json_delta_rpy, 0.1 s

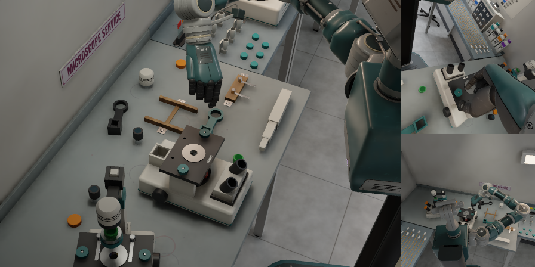R 415 -137 229, 0 3 -100, -36 93 3, 16, tips 15 24 124, 16 66 125, 7 43 74, -10 40 66, -21 39 59. Base. Camera 385 862 1186, 3 -68 -73, -99 -9 5

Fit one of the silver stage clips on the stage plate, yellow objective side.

{"arm": {"position": {"x": -5.2, "y": -21.4, "z": -2.4}, "rotation": {"roll": 0.1, "pitch": 0.6, "yaw": -1.6}, "grip": 0.13, "thumb": {"thumb_x": 0.4, "thumb_y": 0.6, "thumb_z": -1.2}, "index": {"index_x": 0.3, "index_y": -3.4, "index_z": -1.4}, "middle": {"middle_x": 0.0, "middle_y": 1.0, "middle_z": -1.2}}}
